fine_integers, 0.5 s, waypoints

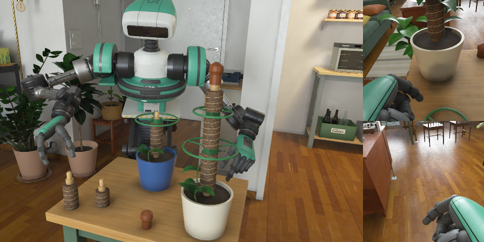R 609 -239 147, 47 45 -76, 69 -72 0, 43, tips 15 7 125, 15 86 126, 6 44 74, -10 41 66, -22 39 60. L 550 279 80, 3 -49 -87, -100 -2 -2, 49, tips 15 -3 124, 15 -91 126, 6 -43 74, -10 -40 66, -22 -39 59. Base. Camera 1390 81 516, -95 5 -30, 4 100 4
60883,-23950,14738,-25340,-10170,-9271,4264,1486,731,12461,1531,8608,12577,599,4381,7429,-976,4053,6588,-2162,3921,5955,55005,27900,8009,19598,-19198,5317,4933,1508,-285,12441,1456,-9087,12562,637,-4349,7418,-965,-4004,6552,-2168,-3881,5913,0,0,0

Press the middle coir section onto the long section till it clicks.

63407,-21280,10463,-25335,-10174,-9260,3330,1496,1318,12462,1534,8009,12577,601,4382,7440,-979,4073,6570,-2130,3846,5898,55018,27896,8025,19598,-19196,5317,4926,1516,-294,12444,1459,-9106,12561,638,-4350,7429,-965,-4003,6562,-2143,-3894,5887,2,-4,1
